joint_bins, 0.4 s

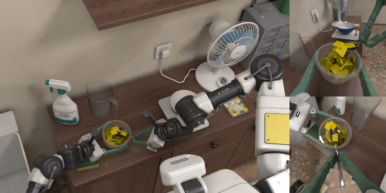R joints 136 32 -114 129 -47 -28 -47, 542 -85 148, 44 38 -81, 70 -71 5, 6. L joints 71 29 -49 99 -43 -8 -143, 615 -20 109, 30 -86 -41, -95 -23 -20, 107. Torso joints 404. Camera -59 254 1349, 52 -30 -80, -42 -91 7

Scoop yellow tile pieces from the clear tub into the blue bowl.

155 59 129 105 61 172 181 0 124 126 129 118 130 140 129 212 128
